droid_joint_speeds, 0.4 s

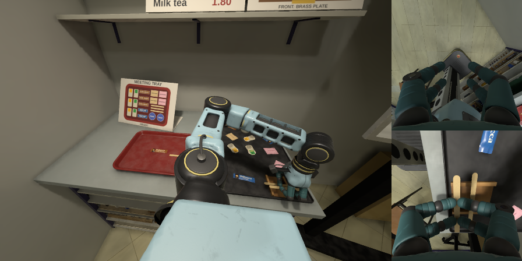R joints 91 91 94 119 93 85 61, -240 -387 841, 0 0 -100, 0 -100 0, 0, tips 19 -8 109, 19 9 109, -19 9 109, -19 -8 109. L joints 27 116 13 133 -44 100 0, 264 288 1070, 0 1 -100, 71 -70 0, 40, tips 19 28 131, 19 -28 131, -19 -28 131, -19 28 131. Torso joints 601. Base. Head -83 37. Camera 60 -87 1316, 10 -79 -60, -99 -12 0

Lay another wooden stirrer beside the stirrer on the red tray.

[-0.01, 0.00, -0.02, 0.00, -0.01, 0.02, 0.00, 1.00, 0.000, 0.000, 0.000, 0.000, 0.000, 0.000, 0.000, 0.000, 0.000, 0.000, 0.000, 0.000, 0.00, 0.00, 0.00, 0.00, 0.00, 0.00, 0.00, 0.64, 0.000, 0.000, 0.000, 0.000, 0.000, 0.000, 0.000, 0.000, 0.000, 0.000, 0.000, 0.000, 0.000, 0.000, 0.000, 0.000, 0.00, 0.00]
